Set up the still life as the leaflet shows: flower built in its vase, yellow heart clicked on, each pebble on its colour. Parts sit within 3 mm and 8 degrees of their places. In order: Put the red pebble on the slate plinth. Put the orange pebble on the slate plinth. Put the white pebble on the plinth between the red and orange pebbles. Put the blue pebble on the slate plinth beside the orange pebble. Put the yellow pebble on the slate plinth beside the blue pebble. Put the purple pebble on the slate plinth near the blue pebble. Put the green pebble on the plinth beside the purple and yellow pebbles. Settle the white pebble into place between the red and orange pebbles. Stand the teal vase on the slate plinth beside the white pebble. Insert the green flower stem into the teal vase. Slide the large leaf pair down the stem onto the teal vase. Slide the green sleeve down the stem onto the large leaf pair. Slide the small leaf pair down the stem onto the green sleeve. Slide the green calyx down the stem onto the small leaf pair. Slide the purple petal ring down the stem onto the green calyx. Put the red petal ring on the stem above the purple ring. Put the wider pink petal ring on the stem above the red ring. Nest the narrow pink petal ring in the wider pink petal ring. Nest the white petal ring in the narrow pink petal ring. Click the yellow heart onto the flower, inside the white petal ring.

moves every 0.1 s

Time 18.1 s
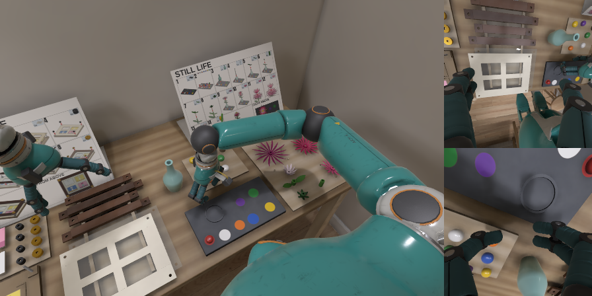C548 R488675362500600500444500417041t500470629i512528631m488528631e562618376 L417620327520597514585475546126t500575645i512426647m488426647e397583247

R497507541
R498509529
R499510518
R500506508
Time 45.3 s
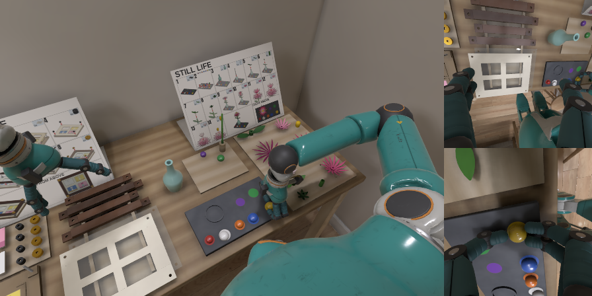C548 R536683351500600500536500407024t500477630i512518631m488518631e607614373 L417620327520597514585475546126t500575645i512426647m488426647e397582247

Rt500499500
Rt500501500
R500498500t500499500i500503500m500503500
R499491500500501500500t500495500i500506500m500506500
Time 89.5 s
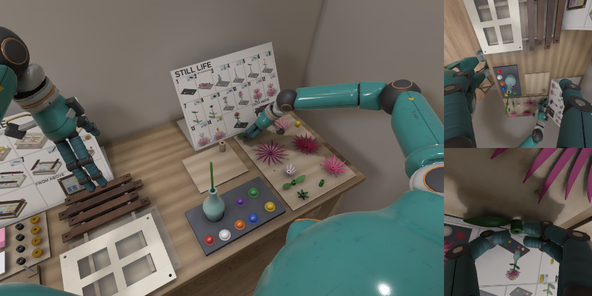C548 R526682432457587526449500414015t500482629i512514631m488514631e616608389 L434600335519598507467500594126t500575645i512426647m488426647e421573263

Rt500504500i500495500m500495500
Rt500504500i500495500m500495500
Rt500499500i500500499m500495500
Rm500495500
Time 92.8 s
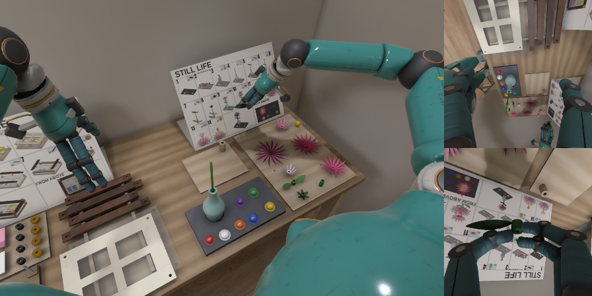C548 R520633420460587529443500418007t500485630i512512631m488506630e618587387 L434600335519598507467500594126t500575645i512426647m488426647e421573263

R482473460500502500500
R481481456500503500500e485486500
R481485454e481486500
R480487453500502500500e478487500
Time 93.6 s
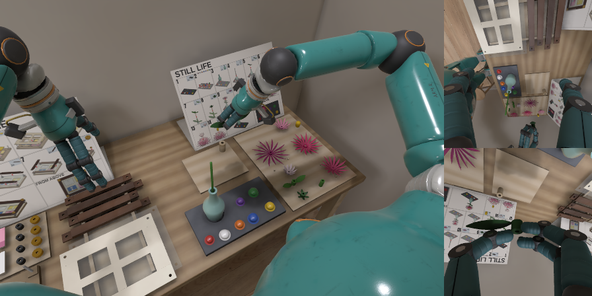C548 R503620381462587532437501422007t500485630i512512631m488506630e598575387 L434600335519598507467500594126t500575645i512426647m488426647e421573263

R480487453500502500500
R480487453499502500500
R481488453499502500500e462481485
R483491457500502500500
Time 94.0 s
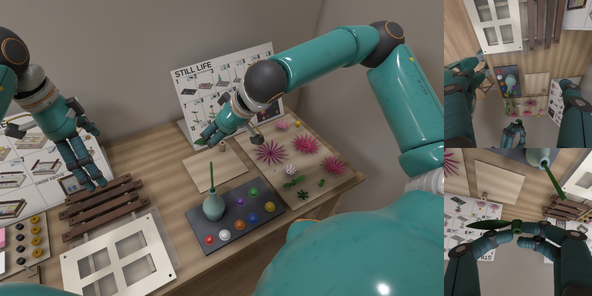C548 R495614361463587533435501424007t500485630i512512631m488506630e581568382 L434601335519598506467500594126t500575645i512426647m488426647e421573263

R485494464500502500500
R489499474
R493502483
R497502492
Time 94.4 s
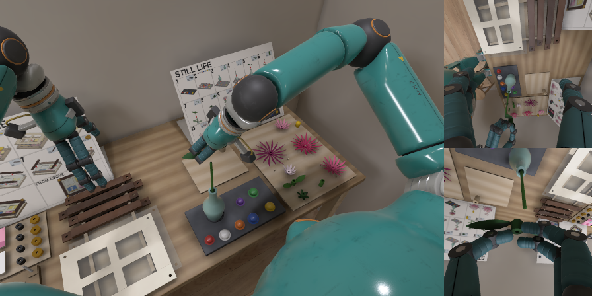C548 R491614351463587534433501425007t500485630i512512631m488506630e571564377 L434600335519598507467500594126t500575645i512426647m488426647e421573263

R499501497
hold
R500500500500501500500
R500500501
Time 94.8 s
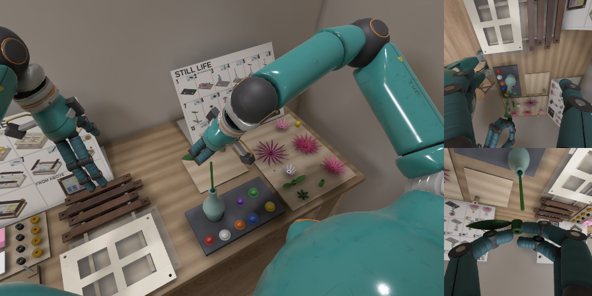C548 R490614350464587534433501426007t500485630i512512631m488506630e570564377 L434600335519598507467500594126t500575645i512426647m488426647e421573263

R500500501500500500500
hold
R500500500
R500500499
R502500494
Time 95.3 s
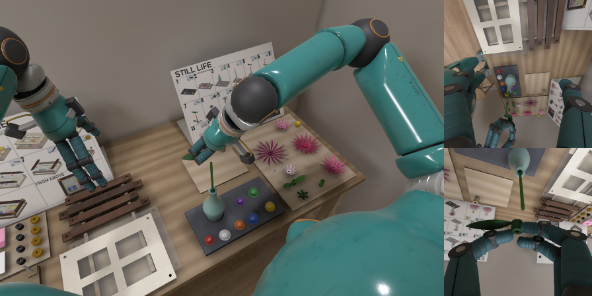C548 R490614350464587534433501426007t500485630i512512631m488506630e570564377 L434600335519598507467500594126t500575645i512426647m488426647e421573263

R504500489
R504503488501500500500
R502506491
R501505496
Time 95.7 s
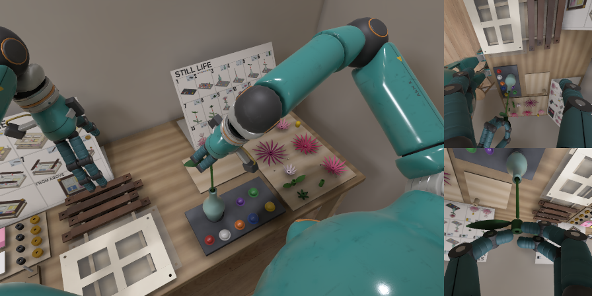C548 R492615346463586535433502426007t500485630i512512631m488506630e568563376 L434600335519598507467500594126t500575645i512426647m488426647e421573263

hold
hold
hold
hold
R500502500
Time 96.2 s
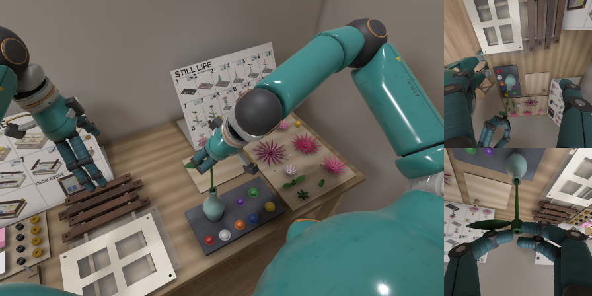C548 R492616346464586535433502426007t500485630i512512631m488506630e568564376 L434600335519598507467500594126t500575645i512426647m488426647e421573263

R500504500
R500505500
R500504500
R500503500
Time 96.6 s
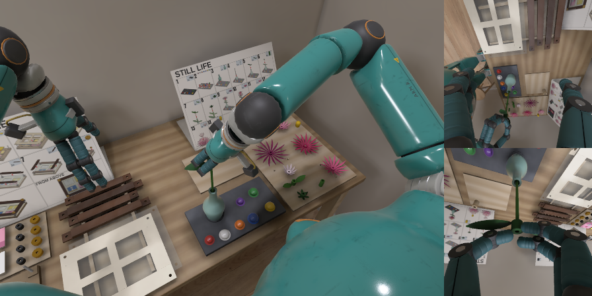C548 R492618346464586535433502426007t500485630i512512631m488506630e568565376 L434600335519598507467500594126t500575645i512426647m488426647e421573263

hold
hold
hold
R500507500
R500516500
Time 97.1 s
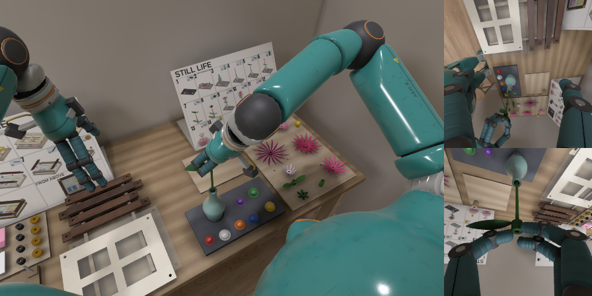C548 R492619346463586535433502426007t500485630i512512631m488506630e568565376 L434600335519598507467500594126t500575645i512426647m488426647e421573263

R500523500
R500525500
R500527499
R500527499e495511502
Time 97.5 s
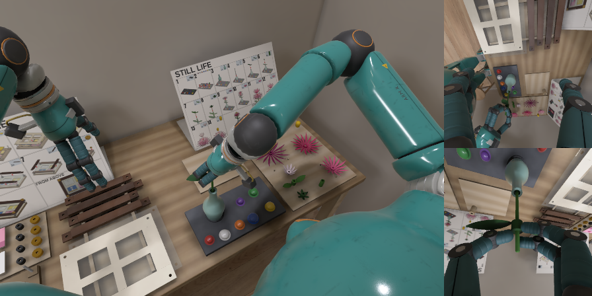C548 R492629346464586535433502426007t500485630i512512631m488506630e565571378 L434600335519598507467500594126t500575645i512426647m488426647e421573263

R500528500
R500527500
R500528500
R500524500
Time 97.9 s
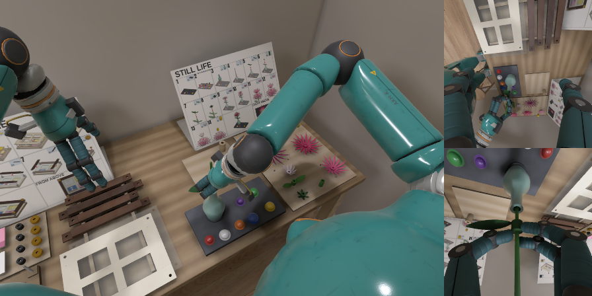C548 R492641346463586535433502426007t500485630i512512631m488506630e563577379 L434601335519598507467500594126t500575645i512426647m488426647e421573263

R501519500
R500513499
R500507500
hold
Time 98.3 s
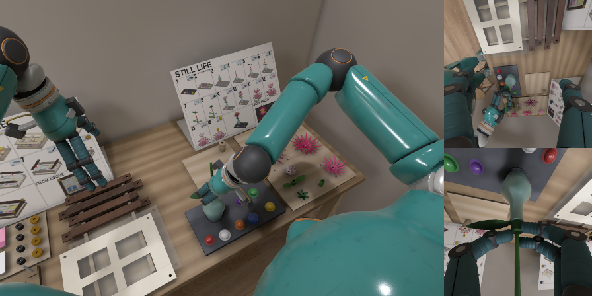C548 R492647346463586535433502426007t500485630i512512631m488506630e562581380 L434600335519598507467500594126t500575645i512426647m488426647e421573263

hold
hold
R500498500t500501500i500498499
Rt500500499i500499500
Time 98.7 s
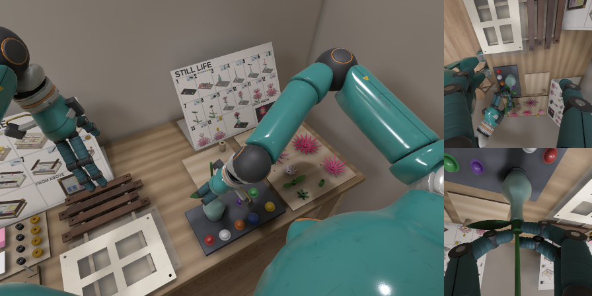C548 R492647346463586535433502426007t500485631i512512631m488506630e562581380 L434600335519598507467500594126t500575645i512426647m488426647e421573263

R500498500t500498500i500502500m500502500
Rt500497500i500503500m500503500
Rt500495500i500506500m500507500
Rt500495500i500506500m500512501
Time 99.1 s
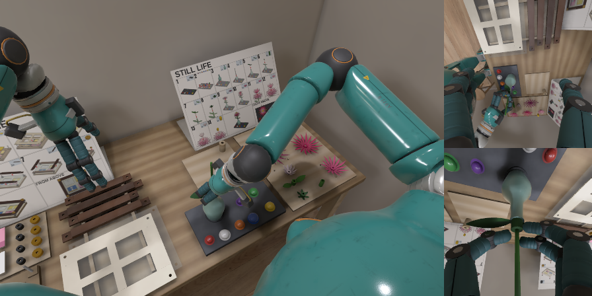C548 R492647346463586535433502426015t500481630i512516631m488510630e562580380 L434600335519598507467500594126t500575645i512426647m488426647e421573263

Rt500497499
Rt500499499i500502499
hold
hold
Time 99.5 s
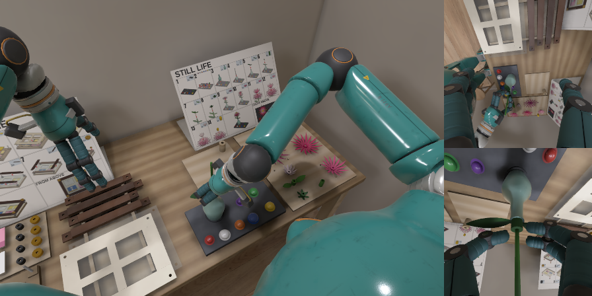C548 R492647346463586535433502426022t500479629i512519631m488519631e562580380 L434600335519598507467500594126t500575645i512426647m488426647e421573263

R500490500t500498500i500503500m500503500
R500478500t500495500i500506500m500506500
R499465500i500506500
R499455500e509471494
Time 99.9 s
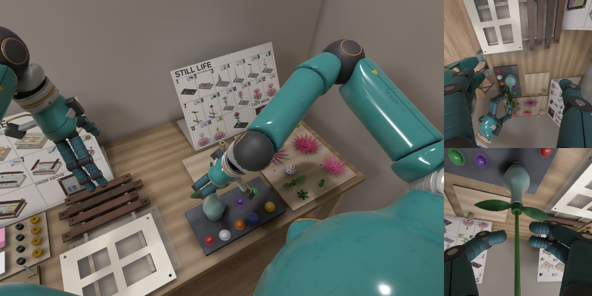C548 R492636346463586535433502426032t500475629i512524631m488524631e564576379 L434600335519598507467500594126t500575645i512426647m488426647e421573263

R500449500
R502449500
R508459503500495500500
R516472506500489500500
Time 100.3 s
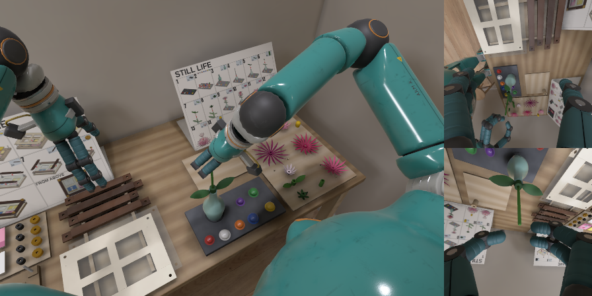C548 R494616346462586533437502422034t500474629i512525631m488525631e570564377 L433600335519598507467500594126t500575645i512426647m488426647e421573263

R526492509500485500500
R533508510500482500500
R535517510500481500500
R533520510500482500500
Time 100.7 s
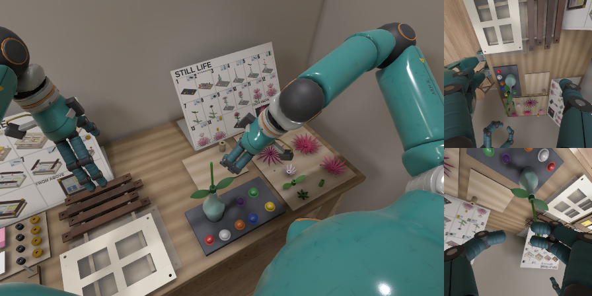C548 R508620350454586522459501409034t500474629i512525631m488525631e589570384 L434600335519598507467500594126t500575645i512426647m488426647e421573263

R532521510500482499500
R532522510500481499500
R532522510500481500500
R532521511500482500500e557516495
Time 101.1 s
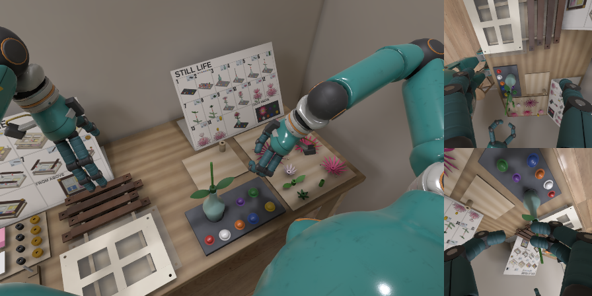C548 R522629354450586508486501401034t500474629i512525631m488525631e612579387 L434600335519598507467500594126t500575645i512426647m488426647e421573263

R532521511500482500500e555512489
R532521510500481499500
R532522510500481499500
R532521511500481500500
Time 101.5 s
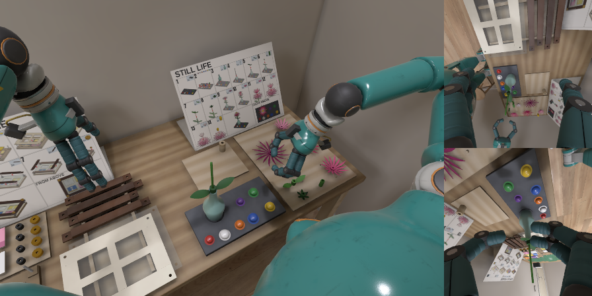C548 R536638358450587494514501401034t500474629i512525631m488525631e634584381 L434600335519598507467500594126t500575645i512426647m488426647e421573263

R532522511500481500500
R531522510500481500500
R531522510501481499500
R531521511501481499500
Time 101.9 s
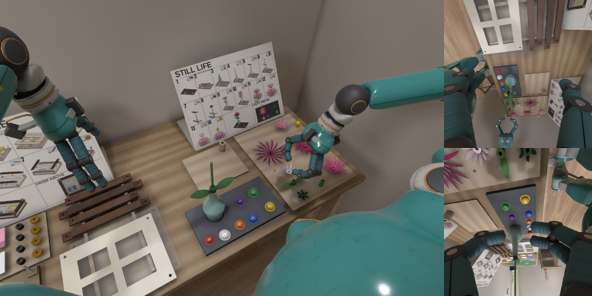C548 R549648361454587480541500409034t500474629i512525631m488525631e649586372 L434600335519598507467500594126t500575645i512426647m488426647e421573263

R532521510500481500500
R532522510500481500500
R532522510501481500500
R531522510501480499500
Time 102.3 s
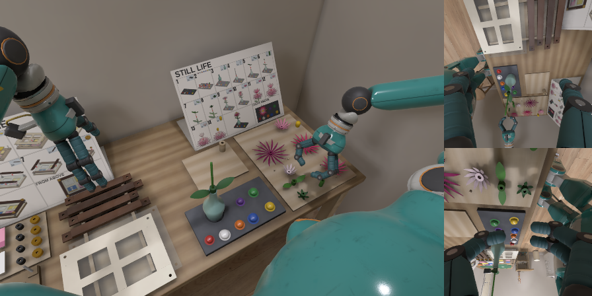C548 R563657365461586468564500423034t500474629i512525631m488525631e655586366 L434600335519598507467500594126t500575645i512426647m488426647e421573263

R530523510501480499500
R528523509500482499500
R520517506500487500500e501510501
R510509503500492500500e504514500
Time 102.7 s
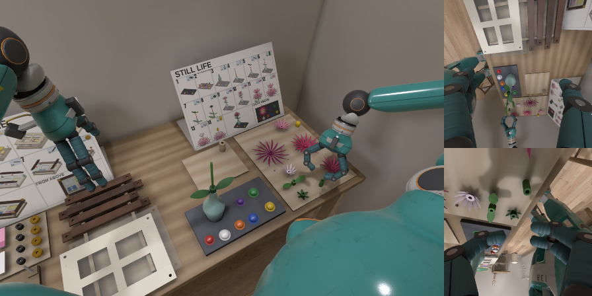C548 R574665368470586460580500440034t500474629i512525631m488525631e656588366 L434600335519598507467500594126t500575645i512426647m488426647e421573263

R506506501500495500500e506521499
R504506500500495499500e506526500
R504505501501495500500e506530498
R506506502e506536496
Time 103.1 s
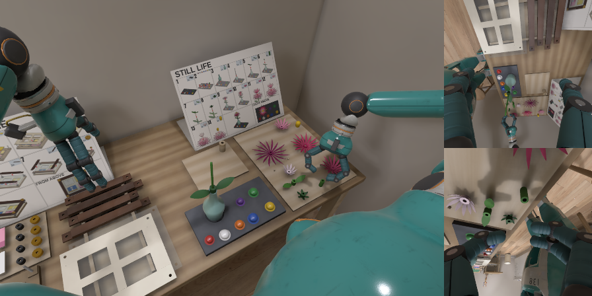C548 R576667368473586458584500446034t500474629i512525631m488525631e658599365 L434600335519598507467500594126t500575645i512426647m488426647e421573263

R507505503500498500500e507534494
R507506502500497500500e505534494
R506505502500496500500e502532495
R505507502500495500500e499541494
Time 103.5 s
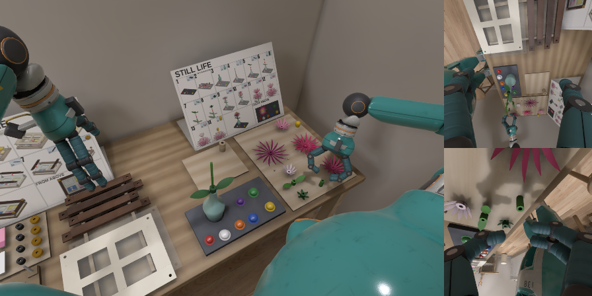C548 R579669369475586457587500450034t500474629i512525631m488525631e661613363 L434600335519598507467500594126t500575645i512426647m488426647e421573263

R505510502500494500500e493558492
R505511502500494500500e482576487
R505511501500496499500e476574484
R503506500500498499500e482542490
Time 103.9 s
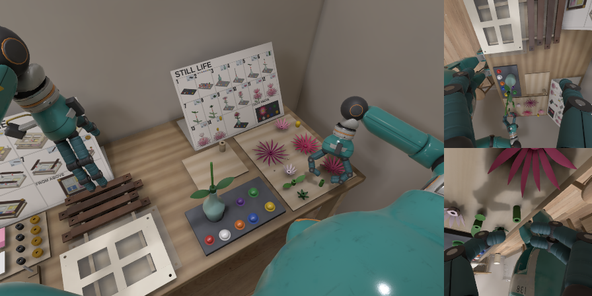C548 R581674370477586455590500456034t500474629i512525631m488525631e655642357 L434600335519598507467500594126t500575645i512426647m488426647e421573263

hold
hold
hold
R498506499t500506500i500495500m500495499e487522493
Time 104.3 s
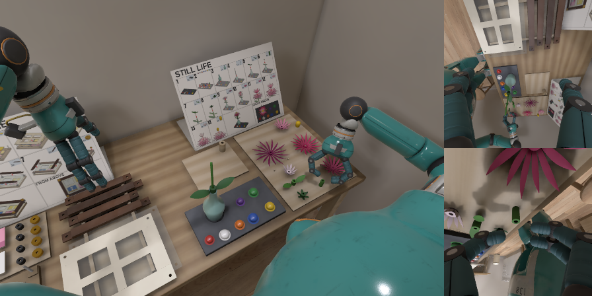C548 R581674370478587455590500457034t500474629i512525631m488525631e653645356 L434600335519598507467500594126t500575645i512426647m488426647e421573263

R499509499e481533489
R499506499i500495500m500495500e487522493
R500502499500500499500i500495500m500495500
R500500500t500501500i500495500m500495500
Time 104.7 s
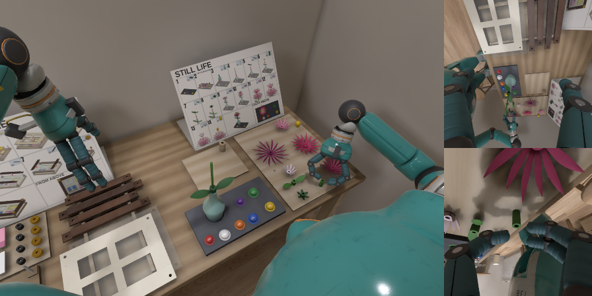C548 R581676370479587455590500456022t500480629i512519631m488518631e648654354 L434600335519598507467500594126t500575645i512426647m488426647e421573263

Rt500502500i500495500m500495500
Rt500503500i500495500m500495500
Rt500504500i500495500m500495500
Rt500504500i500495500m500495500
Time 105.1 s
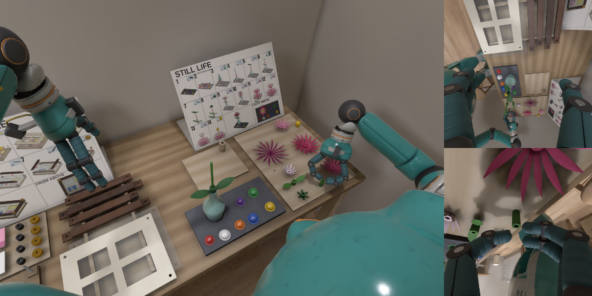C548 R581676370479587455590499456013t500483629i512513631m488513631e648654354 L434600335519598507467500594126t500575645i512426647m488426647e421573263

Rt500504500i500495500m500495500
Rt500504500i500495500m500495500
Rt500504500i500495500m500495500
Rt500504500i500495500m500495500
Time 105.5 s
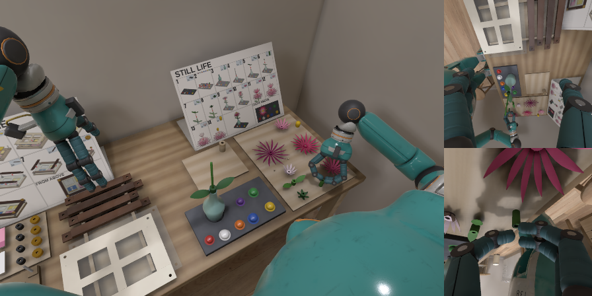C548 R581676370479587455590499456003t500488630i512507631m488507631e648654354 L434600335519598507467500594126t500575645i512426647m488426647e421573263

R500499500500502500500t500495500i500509500m500509500
R501497500500509500500t500486500i500518500m500519500e511493495
R501496500500516500500t500486500m500518500e520486492
R501496500500518500500e522484491
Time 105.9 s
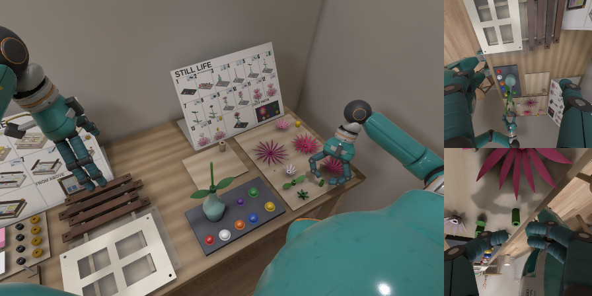C548 R581675370472587459582499443029t500476630i512522631m488522631e652651352 L434600335519598507467500594126t500575645i512426647m488426647e421572263

R500496500500518501500e521485491
R499496501500519501500e520484491
R499497501500516500500e517485492
R499498501500509500500
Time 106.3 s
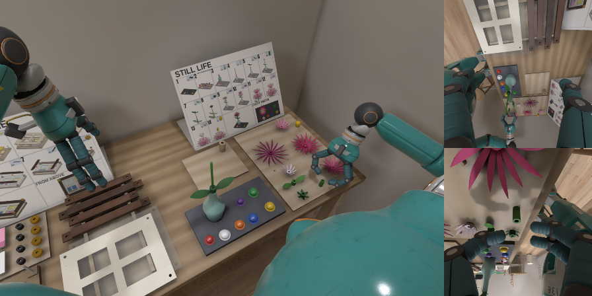C548 R580674370463587467566500425034t500474630i512525631m488525631e660644348 L434600335519598507467500594126t500575645i512426647m488426647e421573263

hold
hold
hold
hold
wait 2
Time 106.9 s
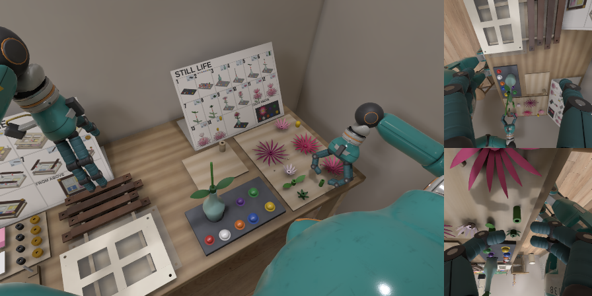C548 R580674370462587467565500424034t500474630i512525631m488525631e661644348 L434600335519598507467500594126t500575645i512426647m488426647e421573263

R500507500t500506500i500495500m500495500
R500514499
R500517499i500495500m500495500
R500515500t500503500i500495500m500495500
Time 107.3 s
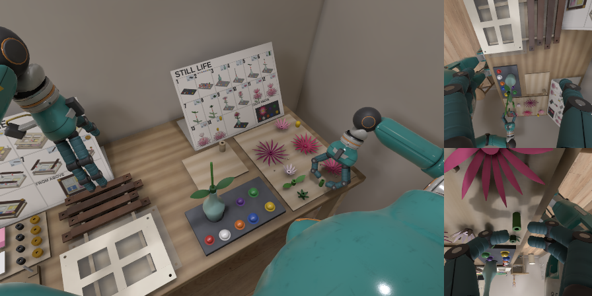C548 R580678370462587467565500424024t500479630i512520631m488521631e661646346 L434600335519598507467500594126t500575645i512426647m488426647e421573263

R500509500i500495500m500495500
Rt500502500i500495500m500495500
Rt500503500i500495500m500495500
R500500500t500504500i500495500m500495500
